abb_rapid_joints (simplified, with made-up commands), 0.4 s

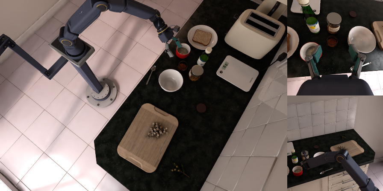R joints -37 42 12 88 99 -47 99, 627 314 135, 77 -12 -62, -2 -99 16, 80. Camera 821 -250 1029, -20 25 -95, 81 58 -2
MoveAbsJ [-36.8,42.0,12.2,87.9,99.3,-46.8,98.6], v10, fine, tool0;
g_MoveTo 80.0;

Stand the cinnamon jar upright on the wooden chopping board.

MoveAbsJ [-38.4,53.7,12.7,68.3,109.1,-58.6,99.5], v200, fine, tool0;
